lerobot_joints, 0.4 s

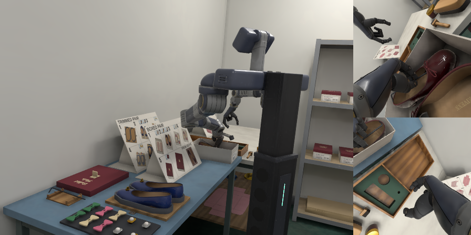R joints 48 95 -108 37 109 -65 -50, 600 -510 175, -22 -39 -89, 79 46 -39, 58, tips 15 10 124, 24 84 126, 7 83 125, -10 41 66, -22 39 59. L joints -24 65 -88 46 28 -33 28, 524 -282 52, 40 -2 -91, -39 90 -19, 0, tips 16 -39 125, 24 -54 126, 7 -54 125, -10 -42 58, -22 -41 52. Torso joints 624. Base. Camera -835 1096 553, 78 -60 -16, -60 -80 6
{"right_j1.pos": 48.2, "right_j2.pos": 94.7, "right_j3.pos": -108.3, "right_j4.pos": 37.5, "right_j5.pos": 109.5, "right_j6.pos": -64.8, "right_j7.pos": -50.1, "right_grip.pos": 61, "right_thumb_x.pos": 14.8, "right_thumb_y.pos": 9.9, "right_thumb_z.pos": 124.1, "right_index_x.pos": 23.7, "right_index_y.pos": 83.7, "right_index_z.pos": 125.5, "right_middle_x.pos": 6.7, "right_middle_y.pos": 83.0, "right_middle_z.pos": 125.0, "right_ring_x.pos": -10.3, "right_ring_y.pos": 40.6, "right_ring_z.pos": 66.3, "right_little_x.pos": -21.6, "right_little_y.pos": 39.0, "right_little_z.pos": 59.3, "left_j1.pos": -24.0, "left_j2.pos": 65.5, "left_j3.pos": -88.0, "left_j4.pos": 46.4, "left_j5.pos": 28.4, "left_j6.pos": -32.9, "left_j7.pos": 27.9, "left_grip.pos": 0, "left_thumb_x.pos": 16.0, "left_thumb_y.pos": -38.7, "left_thumb_z.pos": 124.5, "left_index_x.pos": 24.2, "left_index_y.pos": -53.9, "left_index_z.pos": 125.7, "left_middle_x.pos": 6.8, "left_middle_y.pos": -54.4, "left_middle_z.pos": 125.4, "left_ring_x.pos": -10.2, "left_ring_y.pos": -42.3, "left_ring_z.pos": 57.6, "left_little_x.pos": -21.6, "left_little_y.pos": -41.0, "left_little_z.pos": 52.4, "t1.pos": 623.7, "forward.pos": 0.0, "left.pos": 0.0, "turn_left.pos": 0.0}

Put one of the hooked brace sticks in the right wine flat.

{"right_j1.pos": 48.2, "right_j2.pos": 94.7, "right_j3.pos": -108.3, "right_j4.pos": 37.5, "right_j5.pos": 109.5, "right_j6.pos": -64.8, "right_j7.pos": -50.1, "right_grip.pos": 61, "right_thumb_x.pos": 14.6, "right_thumb_y.pos": 10.0, "right_thumb_z.pos": 124.2, "right_index_x.pos": 23.6, "right_index_y.pos": 84.4, "right_index_z.pos": 125.5, "right_middle_x.pos": 6.6, "right_middle_y.pos": 82.8, "right_middle_z.pos": 125.0, "right_ring_x.pos": -10.4, "right_ring_y.pos": 40.7, "right_ring_z.pos": 66.5, "right_little_x.pos": -21.4, "right_little_y.pos": 38.9, "right_little_z.pos": 59.3, "left_j1.pos": -22.7, "left_j2.pos": 64.3, "left_j3.pos": -86.0, "left_j4.pos": 43.9, "left_j5.pos": 40.0, "left_j6.pos": -28.1, "left_j7.pos": 21.6, "left_grip.pos": 0, "left_thumb_x.pos": 17.1, "left_thumb_y.pos": -46.4, "left_thumb_z.pos": 122.3, "left_index_x.pos": 23.3, "left_index_y.pos": -50.3, "left_index_z.pos": 124.4, "left_middle_x.pos": 6.5, "left_middle_y.pos": -50.9, "left_middle_z.pos": 124.0, "left_ring_x.pos": -10.5, "left_ring_y.pos": -41.8, "left_ring_z.pos": 57.2, "left_little_x.pos": -21.2, "left_little_y.pos": -40.9, "left_little_z.pos": 52.4, "t1.pos": 623.7, "forward.pos": 0.0, "left.pos": -0.1, "turn_left.pos": 0.0}
